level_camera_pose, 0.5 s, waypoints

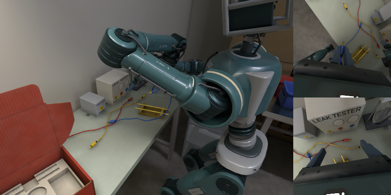R -48 533 958, -48 83 28, 50 -1 87, 110. L 50 401 687, -34 94 -8, -22 1 98, 13. Base. Camera 671, 2 54 84, 100 -3 0
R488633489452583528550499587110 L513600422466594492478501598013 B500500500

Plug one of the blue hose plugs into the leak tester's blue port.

L517600422471595492478501598000
